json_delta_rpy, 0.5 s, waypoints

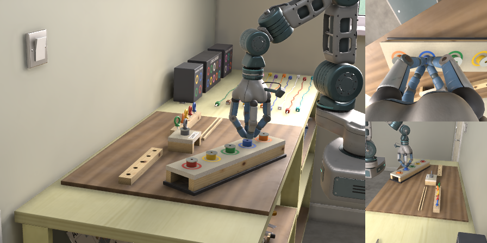R 394 -2 112, 0 -1 -100, 94 34 0, 11, tips 0 -13 158, 14 0 159, 0 17 159, -16 0 158. Base. Camera 112 1625 614, 27 -92 -28, -96 -29 3

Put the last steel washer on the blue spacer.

{"arm": {"position": {"x": -0.1, "y": 1.0, "z": -7.5}, "rotation": {"roll": 0.4, "pitch": -0.3, "yaw": 0.5}, "grip": 0.00, "thumb": {"thumb_x": 0.0, "thumb_y": 11.7, "thumb_z": -6.1}, "index": {"index_x": -16.7, "index_y": 0.0, "index_z": -9.2}, "middle": {"middle_x": 0.0, "middle_y": -16.9, "middle_z": -9.1}, "ring": {"ring_x": 15.0, "ring_y": 0.0, "ring_z": -8.7}}, "base": {"forward": 0.2, "left": 0.0, "turn_left": 0.0}}
